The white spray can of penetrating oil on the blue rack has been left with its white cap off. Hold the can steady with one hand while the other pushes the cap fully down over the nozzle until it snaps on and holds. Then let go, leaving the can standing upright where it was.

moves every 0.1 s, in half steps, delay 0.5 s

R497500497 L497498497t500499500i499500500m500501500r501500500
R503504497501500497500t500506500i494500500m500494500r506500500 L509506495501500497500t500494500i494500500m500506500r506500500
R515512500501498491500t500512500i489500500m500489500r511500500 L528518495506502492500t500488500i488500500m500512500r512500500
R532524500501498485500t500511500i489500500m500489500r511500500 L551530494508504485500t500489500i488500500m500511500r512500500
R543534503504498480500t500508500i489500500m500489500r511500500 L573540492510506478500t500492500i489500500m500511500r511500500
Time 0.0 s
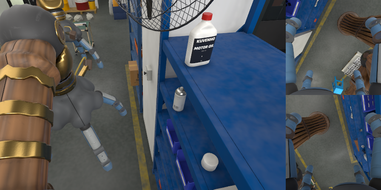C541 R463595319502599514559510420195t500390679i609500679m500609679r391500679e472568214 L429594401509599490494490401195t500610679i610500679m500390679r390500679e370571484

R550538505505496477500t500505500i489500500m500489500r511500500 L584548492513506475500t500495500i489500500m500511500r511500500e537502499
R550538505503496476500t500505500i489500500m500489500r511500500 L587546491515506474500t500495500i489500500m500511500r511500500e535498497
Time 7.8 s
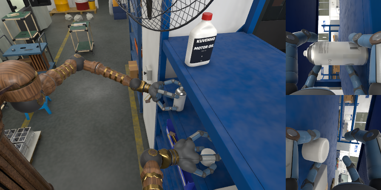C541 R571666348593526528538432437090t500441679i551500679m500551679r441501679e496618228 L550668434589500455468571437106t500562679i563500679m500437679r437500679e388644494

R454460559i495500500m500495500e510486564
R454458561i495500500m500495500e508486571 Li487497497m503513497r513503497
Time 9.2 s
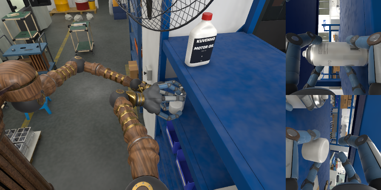C541 R539637398593526527537432437069t500441679i530500679m500530679r441500679e500604277 L550668434589500455468571437090t500556678i553503678m497446678r445498678e388647494

R493490557i494500500m500494500e482510556 L481502491
R498496539i494500500m500494500e486510542 L489506493
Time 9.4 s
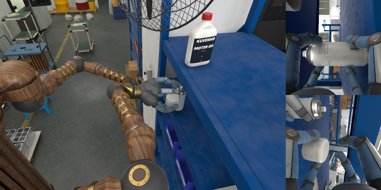C541 R535633409593526527537432437065t500441679i527500679m500527679r441500679e498602290 L549667434589500455468571437091t500556678i553503678m497446678r445499678e387647494

R499498523i494500499m500494499e490508528 L498508492t500490497i489492497m509511497r513510496
Ri493500499m500493499 L500504494
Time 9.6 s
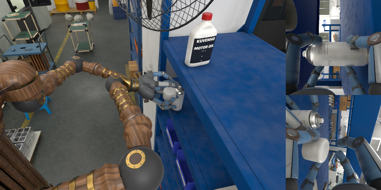C541 R533630418593526527537432437062t500441679i523500679m500523679r441500679e495602299 L546666434589500455468571437091t500556678i553503678m497446678r445499678e383647494

R499498496i494500500m500494500 Lm510511497r513511496
Ri495500500m500495500 L496498495
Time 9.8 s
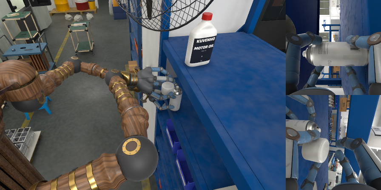C541 R532629423593526526537432437059t500441679i521500680m500521680r441500679e494602302 L544667434589500455469571437091t500557678i553503678m497446678r445499678e382648494

Ri494500500m500494500
R499498498t500502500i496500498m500496498r503500500
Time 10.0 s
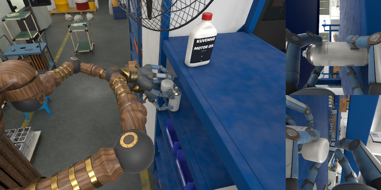C541 R532629428593526526537432437056t500442679i517500680m500517680r441500679e493603307 L543668434589500455469571437091t500557678i554503678m498446678r445499678e381649494

R520498504500498506500t500505499i492501495m501492495r508500498 Li488491497m510511497
R538498509501498510500t500506499i492501494m501492494r509500498
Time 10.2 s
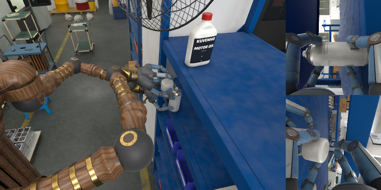C541 R533629429593526527537432437052t500442679i513500679m500513679r441500679e492603308 L543668433589500455468571437091t500557678i554502678m498446678r446499678e382649494

R540500506501500508500t500506498i492502495m502492495r508499498e499508509
R531504505t500506499r506497499e497508511
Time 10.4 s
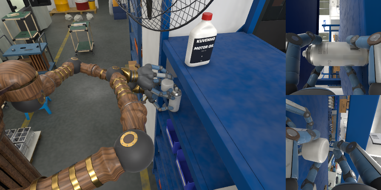C541 R533629429593526527537432437050t500442679i512499680m499512680r441500679e492603308 L543668433589500455469571437091t500557678i554503678m498446678r446499678e382649494

R525510505t500505499i494504497r506495499e499512509 Li488490497m511512497
R524516503m507498499e500516506
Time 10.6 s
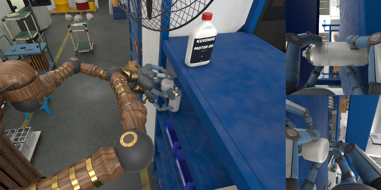C541 R533629429593526527538432437048t500442679i510498680m498510680r442501679e492603308 L543668433589500455469571437091t500557678i554503678m498446678r446499678e381649494

R524520503m508501501r507494499e500518506
R523522501e499518511
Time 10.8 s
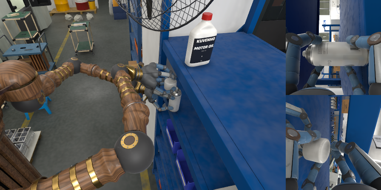C541 R540630431591531527541434437043t500444678i507496677m496507677r445503678e492604308 L543668433589500455469571437091t500557678i554502678m498446678r446499678e382649494

R516518499 L499498496i488489497m512512497r512511497
R508518498m508500500r507493499
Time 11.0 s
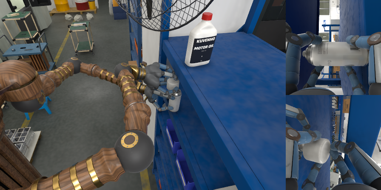C541 R542631432591531527541434437038t500445678i507496677m494503675r445503678e492605309 L543668433589500455469571437091t500557678i554502678m498446678r446499678e382649494

R503518497
R498518494m505496498r507494499
